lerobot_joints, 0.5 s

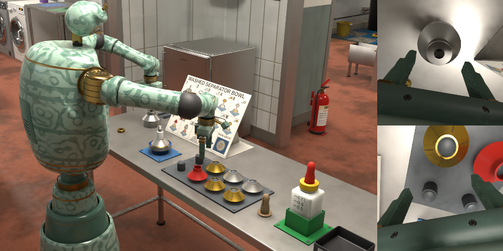R joints 90 48 -102 97 109 -87 -58, 491 -255 77, 0 1 -100, -72 -69 -1, 97. L joints 105 49 -117 96 116 -80 97, 501 291 107, 1 0 -100, 49 -87 0, 75. Torso joints 333. Base. Camera -401 -1679 873, 46 80 -38, 87 -49 1
{"right_j1.pos": 90.0, "right_j2.pos": 47.5, "right_j3.pos": -101.8, "right_j4.pos": 96.6, "right_j5.pos": 109.1, "right_j6.pos": -87.0, "right_j7.pos": -58.0, "right_grip.pos": 88, "left_j1.pos": 104.8, "left_j2.pos": 48.8, "left_j3.pos": -117.4, "left_j4.pos": 95.5, "left_j5.pos": 115.9, "left_j6.pos": -80.1, "left_j7.pos": 97.2, "left_grip.pos": 68, "t1.pos": 332.9, "forward.pos": 0.0, "left.pos": 0.0, "turn_left.pos": 0.0}

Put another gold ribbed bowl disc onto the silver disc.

{"right_j1.pos": 88.3, "right_j2.pos": 50.5, "right_j3.pos": -99.6, "right_j4.pos": 89.8, "right_j5.pos": 109.7, "right_j6.pos": -86.8, "right_j7.pos": -70.0, "right_grip.pos": 88, "left_j1.pos": 104.8, "left_j2.pos": 48.8, "left_j3.pos": -117.5, "left_j4.pos": 95.5, "left_j5.pos": 115.9, "left_j6.pos": -80.1, "left_j7.pos": 97.3, "left_grip.pos": 68, "t1.pos": 332.9, "forward.pos": 0.2, "left.pos": 0.2, "turn_left.pos": 0.0}
